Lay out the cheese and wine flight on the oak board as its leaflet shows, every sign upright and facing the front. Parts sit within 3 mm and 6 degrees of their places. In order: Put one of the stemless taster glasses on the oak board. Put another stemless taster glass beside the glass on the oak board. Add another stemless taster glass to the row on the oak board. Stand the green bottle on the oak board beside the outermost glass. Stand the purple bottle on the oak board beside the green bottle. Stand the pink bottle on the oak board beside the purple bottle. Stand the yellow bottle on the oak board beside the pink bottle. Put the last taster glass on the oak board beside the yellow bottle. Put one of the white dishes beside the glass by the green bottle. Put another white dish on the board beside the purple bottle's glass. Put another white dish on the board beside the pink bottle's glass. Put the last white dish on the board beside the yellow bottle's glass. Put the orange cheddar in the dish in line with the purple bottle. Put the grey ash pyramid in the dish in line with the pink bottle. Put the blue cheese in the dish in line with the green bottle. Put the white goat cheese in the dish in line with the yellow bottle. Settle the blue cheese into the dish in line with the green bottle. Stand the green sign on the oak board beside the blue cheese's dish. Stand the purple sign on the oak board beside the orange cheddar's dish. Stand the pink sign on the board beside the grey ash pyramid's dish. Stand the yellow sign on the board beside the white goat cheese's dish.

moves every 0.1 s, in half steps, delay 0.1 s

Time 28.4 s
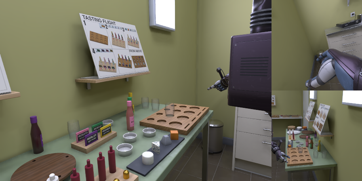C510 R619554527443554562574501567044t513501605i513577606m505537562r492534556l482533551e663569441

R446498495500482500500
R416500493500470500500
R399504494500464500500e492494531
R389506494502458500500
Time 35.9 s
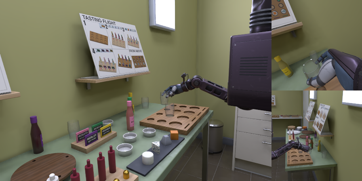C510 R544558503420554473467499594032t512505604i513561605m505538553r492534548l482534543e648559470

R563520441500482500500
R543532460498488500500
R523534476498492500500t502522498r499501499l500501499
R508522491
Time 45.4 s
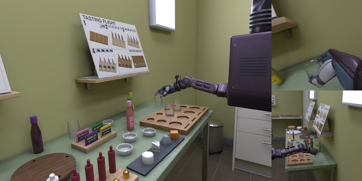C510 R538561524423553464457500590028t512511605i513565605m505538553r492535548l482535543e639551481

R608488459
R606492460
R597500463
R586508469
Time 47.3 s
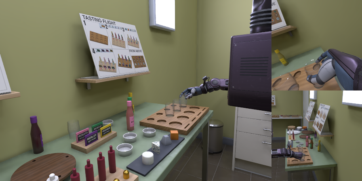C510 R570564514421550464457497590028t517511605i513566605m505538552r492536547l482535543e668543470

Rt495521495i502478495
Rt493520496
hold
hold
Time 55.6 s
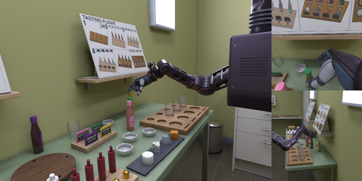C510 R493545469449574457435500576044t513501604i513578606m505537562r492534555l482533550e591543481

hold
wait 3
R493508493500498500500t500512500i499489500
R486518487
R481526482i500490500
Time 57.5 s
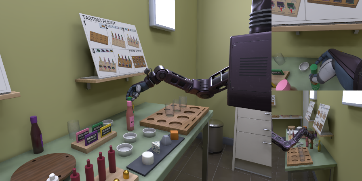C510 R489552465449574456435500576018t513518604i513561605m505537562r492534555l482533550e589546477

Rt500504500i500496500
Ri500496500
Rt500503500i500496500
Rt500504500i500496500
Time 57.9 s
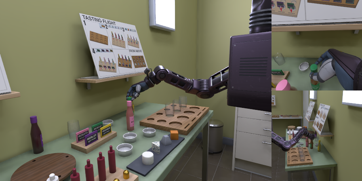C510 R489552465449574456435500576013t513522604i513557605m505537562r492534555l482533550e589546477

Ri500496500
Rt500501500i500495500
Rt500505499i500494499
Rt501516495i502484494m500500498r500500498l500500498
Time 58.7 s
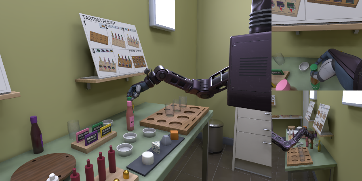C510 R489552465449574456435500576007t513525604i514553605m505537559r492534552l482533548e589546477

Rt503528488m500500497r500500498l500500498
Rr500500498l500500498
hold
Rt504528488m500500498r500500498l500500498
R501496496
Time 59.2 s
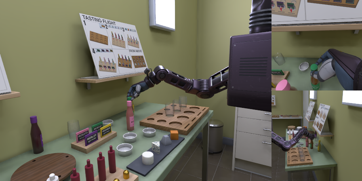C510 R489552465449574456435500576007t513525604i513552605m505537555r492534549l482533544e589546477

R500492498
R504484501m500501498r500501499l500501499
R509478506500498500500
R520474514500496498500
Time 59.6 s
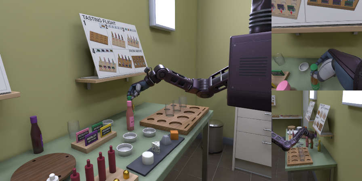C510 R490550465450574456434500575008t513525604i513552605m505538553r492534548l482534543e589545478

R532472525500494498500
R547470540498494498500r499501499l500501499
R559472553498492498500
R571476563496490497500
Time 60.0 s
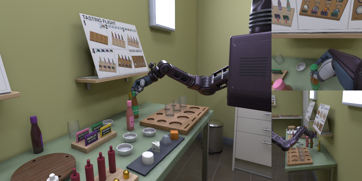C510 R498545473452575453431502573008t513525604i513552605m505538553r491535547l482535543e596542483

R577480571496488497500
R583484574496488497500e581474533
R584484576496488497500
R586484577496488497500
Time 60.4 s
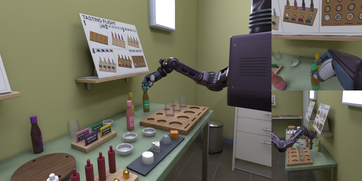C510 R516541489458574447425505566008t513525604i513552605m505538553r491535547l482535543e611537490

R586486577497488495500
R584488576499488496500
R584490576499488496500e561470510
R585492575497488495500e555462511
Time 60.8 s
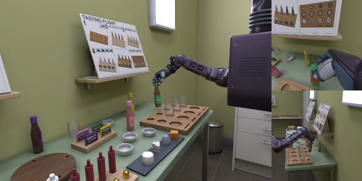C510 R531539503464574444421507561008t513525604i513552605m505538553r491535547l482535543e624533492

R583492574497490495500e551454510
R578494569498490498500e539460508
R569500561498490498500e529464506
R555506550498492498500e518474504
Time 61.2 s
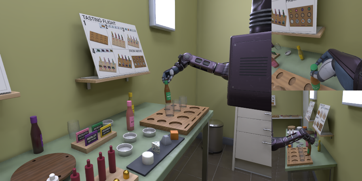C510 R546539517469574440417510555008t513525604i513552605m505538553r491535547l482535543e632525494

R545510540499494496500e512478502
R531514527e508486502
R520514514500498498500e506490501
R509512506e506490501
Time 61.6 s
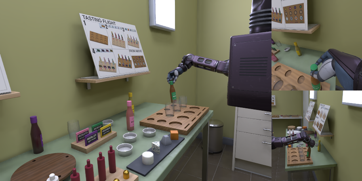C510 R553542523472574439416512552008t513525604i513552605m505538553r491535547l482535543e633522494

R504508501
hold
hold
hold
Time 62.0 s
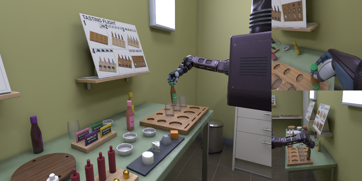C510 R554543524472574439416512552008t513525604i513552605m505538553r491535547l482535543e634521494

hold
hold
hold
hold
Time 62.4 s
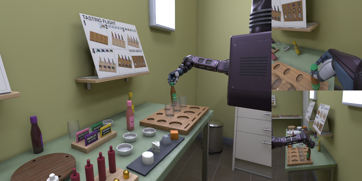C510 R554543524472574439416512552008t513525604i513552605m505538553r491535547l482535543e634521494

hold
hold
R501496496
hold
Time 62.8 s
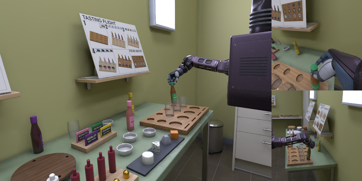C510 R554543524472574439416512552008t513525604i513552605m505538553r491535547l482535543e634521494

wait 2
R499500496
R499502496
R496506497
R496508497
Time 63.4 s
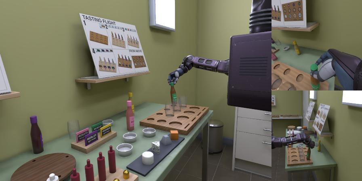C510 R554544524472574439416512552008t513525604i513552605m505538553r491535547l482535543e634521494

R495510497
R494510499
R494508499500498500500
R496506499502498502500
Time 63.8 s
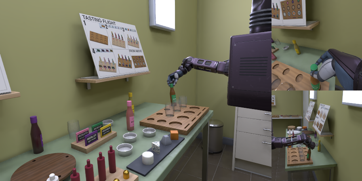C510 R553546524473574438415512552008t513525604i513552605m505538553r491535547l482535543e633522494

R501504496502496502500
R505502495503494505500
R510502492505492507500
R512502492506492509500
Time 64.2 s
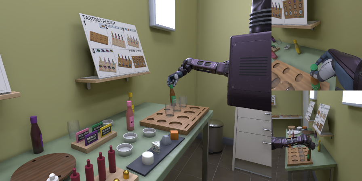C510 R553547524473574439413508549008t513525604i513552605m505538553r491535547l482535543e633523494

R512502490506490511500
R512502492504490509500
R508502491503492507500
R505500495
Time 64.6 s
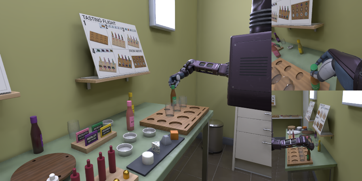C510 R556548522472574439410501544008t513525604i513552605m505538553r491535547l482535543e636525493

R503498496502498502500
hold
R501498496
hold
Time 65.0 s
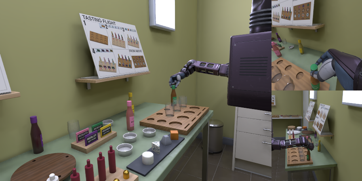C510 R556548522471574440410500543008t513525604i513552605m505538553r491535547l482535543e636525493

hold
R500500498t501515495i502486495
Rt500501500i500499500
Rt500498500i500502500
R500498498t500496500i500504500
R503486507t500490500i500510500m500500502r500500501l500500501
R507474516t500490500i500511500m500499505r500498503l501497503
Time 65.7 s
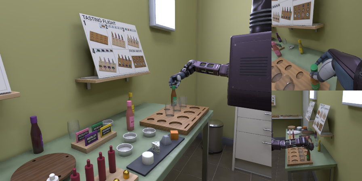C510 R556548522472574439410500543013t513522604i513556605m505538553r491535547l482535543e636525493

R509464518t500494500i500506500m500500505r500499505l500499503
R505462513m500500505r500499503l501498505e495474505
R490466488m500500505r500500502e503476505
R473472462m500499504r500500502l500499503e510484502
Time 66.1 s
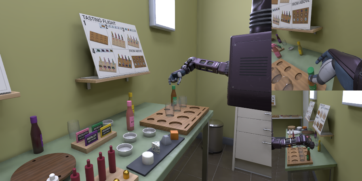C510 R557542526471574439410500543024t513514604i513564605m505537559r491534552l482533547e635521494

R458480434e513498498
R452486427r500500502l500500501e511498498
R461496439r500500502l501500501
R475500460
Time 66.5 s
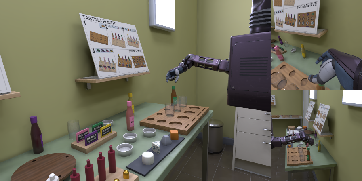C510 R549538514472575440410500543024t513514604i513564605m505536562r491534554l482532549e636520494

R489502482
Rr500500501
hold
hold
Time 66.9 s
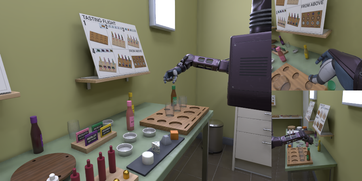C510 R547539511471574439410500543024t513514604i513564605m505536562r491534555l482532550e637520494

B499502499
B498508497
B497518494
B495528491
B493537488
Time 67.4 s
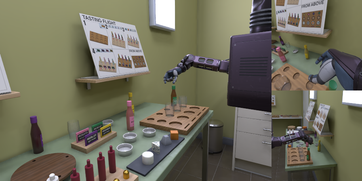C510 R546539508471574440410500544024t513514604i513564605m505536562r491534555l482532550e634520488

B491545485
B490552482
B490558480
B489562479
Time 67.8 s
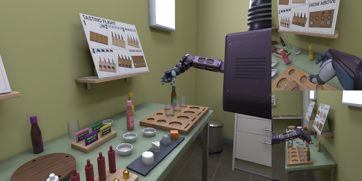C510 R540539494468574441412500548024t513514604i513564605m505536562r491534555l482532550e627520469

B488566478
B487569477
B488569477
B488568477
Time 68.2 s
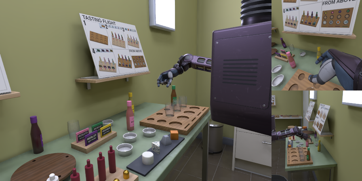C510 R531539475464574444416500554024t513514604i513564605m505536562r491534555l482532550e616520444

B488567478
B488564479
B489559480
B491553482
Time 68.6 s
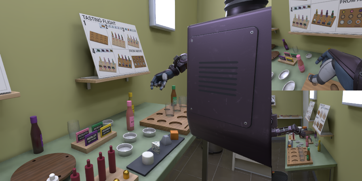C510 R520539457461574446419500559024t513514604i513564605m505536562r491534555l482532550e603520421

B492546484
B493539487
B494530490
B496521493
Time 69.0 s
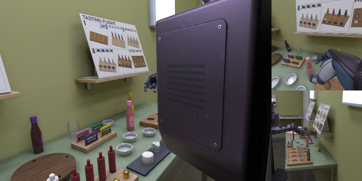C510 R512539445458574448422500563024t513514604i513564605m505536562r491534555l482532550e595520407

B498511496
hold
hold
hold
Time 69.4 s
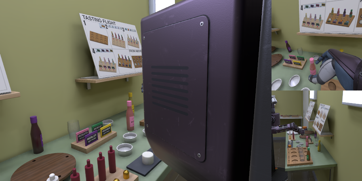C510 R511539443458574448423500563024t513514604i513564605m505536562r491534555l482532550e593520404

hold
hold
E509499
E533495
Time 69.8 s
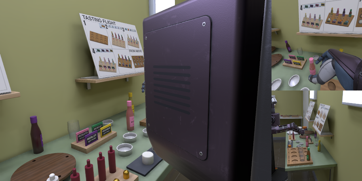C510 R511539443458574448423500563024t513514604i513564605m505536562r491534555l482532550e593520404

E564490
E591486
E599485
E585487
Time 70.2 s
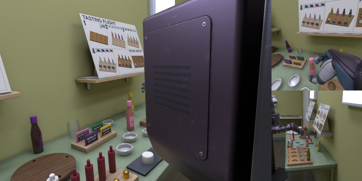C510 R511539443458574448423500563024t513514604i513564605m505536562r491534555l482532550e593520404

E555491
hold
hold
hold
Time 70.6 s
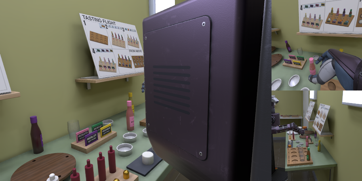C510 R511539443458574448423500563024t513514604i513564605m505536562r491534555l482532550e593520404

hold
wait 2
R477498488496504503500t500499500i500502500
R450500479493506505500
R419504465491510509500i500501500
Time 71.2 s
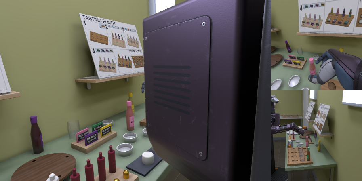C510 R508539442456573448424500565024t513514604i513565605m505536562r491534555l482532550e592521405

R402506459490512511500
R393506455487514512500
R391506454486514513500
R391508454486514513500e449514512
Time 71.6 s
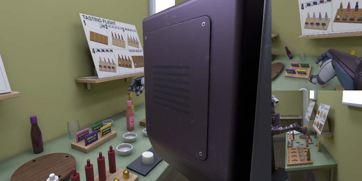C510 R489540434447566446429501570025t512513604i513565605m505536562r491534555l482532550e584525407

R392508452488514514500
R392508452488514514500
R391508454488514514500
R391508454490516515500
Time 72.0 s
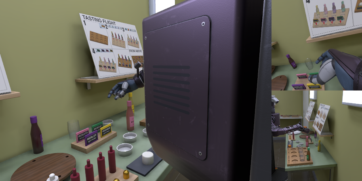C510 R468541426437556446435501576025t512513604i513565605m505536562r491534555l482532550e571528409

R391508454490516515500
R392508452490514515500
R391508454490514515500
R390510455490516515500
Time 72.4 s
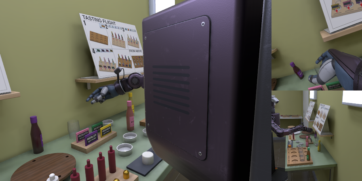C510 R446542417427545449443500582025t512513604i513565605m505536562r491534555l482532550e555534408

R390512455490516515500
R393512455492516516500
R397514456492516516500
R413520463494514512500e416542440
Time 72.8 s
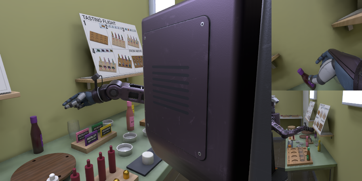C510 R425544408418533453450500587025t512513604i513565605m505536562r491534555l482532550e535545398

R433524473495512511500e437530448
R459526484e460524459
R475528487498506504500e473522469
R488518492
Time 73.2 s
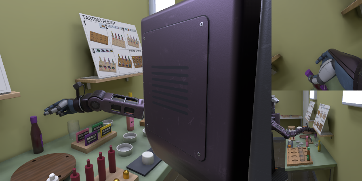C510 R413548404414527457456500590025t512513604i513565605m505536562r491534555l482532550e526550390

R496508495
hold
hold
hold
R501500498
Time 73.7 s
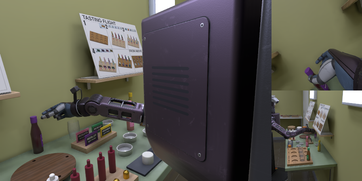C510 R412550403413526458457500590025t512513604i513565605m505536562r491534555l482532550e525550389

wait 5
R500500500
hold
hold
hold
R490502493
R480504486
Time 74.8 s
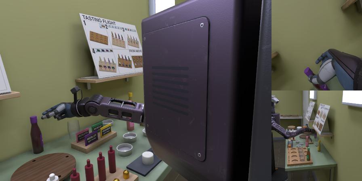C510 R412551403413526458457500590025t512513604i513565605m505536562r491534555l482532550e525550389

R472508484502500501500e475492487
R471508483e475486492
R475506487e479486494
R481506488e483490494
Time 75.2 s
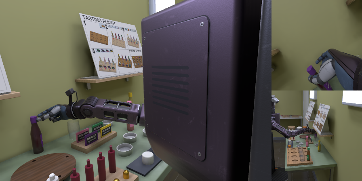C510 R406552401413526458457499590025t512513604i513565605m505536562r491534555l482532550e520548387

R490502493
hold
hold
hold
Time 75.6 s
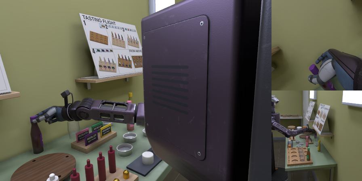C510 R405553400413526458457500590025t512513604i513565605m505536562r491534555l482532550e519548386

Rt500505500i500495500
hold
Rt500505500
Rt500504500i500496500
Rt500504500i500496500
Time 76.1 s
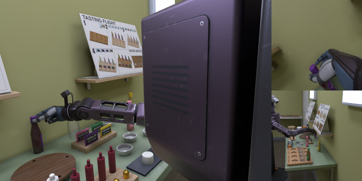C510 R405553400413526458457500590018t513518604i513561605m505536562r491534555l482532550e519548386

Rt500504500i500496500
Rt500504500i500496500
Rt500504500i500496500
Rt500504500i500496500
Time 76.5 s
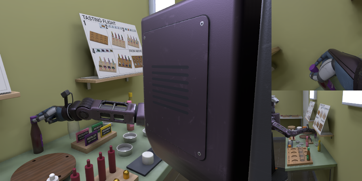C510 R405553400413526458457500590012t513522604i513556605m505536562r491534555l482532550e519548386

Rt500504500i500496500
Rt500505499i500495499
Rt501516495i502485495m500500498r500500498l500501499
Rt503526489i505475489m500500497l500500498
Rt503528488i505473487r500500497
Rt503528487i506472486m500500497l501500498
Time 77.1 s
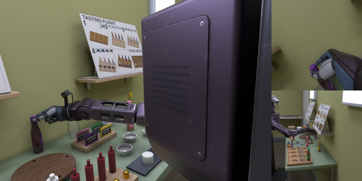C510 R405553400413526458457500590007t513526604i513553605m505536560r492534553l482533548e519548386

Rt503528488r500500498l501501498
Rm500500497r500500498
Rr500500498l500500498
hold
Rm500500497r500500498l500500498
R501496498
R501490498
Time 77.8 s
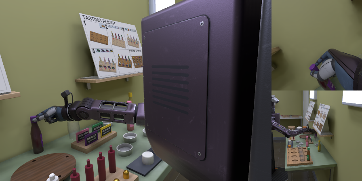C510 R405553400413526458457500590007t513526604i513553605m506537555r492534550l482533545e519548386

R504480500m500501498r500501498l500501499e506488514
R510470503499502502500e511486519
R523456507499506502500
R538446513500508500500
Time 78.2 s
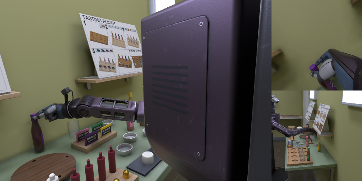C510 R406549401412526459458500591007t512526604i513553605m506538553r492534548l482534544e521546389

R555440519500512500500
R570438526500514500500
R585440532500518500500e562508529
R595442535500520500500e568506530
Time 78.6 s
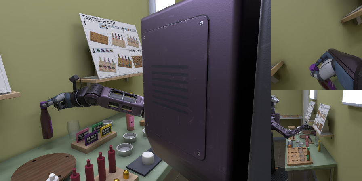C510 R417537405409526467466500594007t512526604i513553605m506538552r492534548l482534543e531547394

R603446536500522500500e573504528
R604450537500522500500e572502526
R606454538500522500500e573498524
R608456539500524500500e572496521
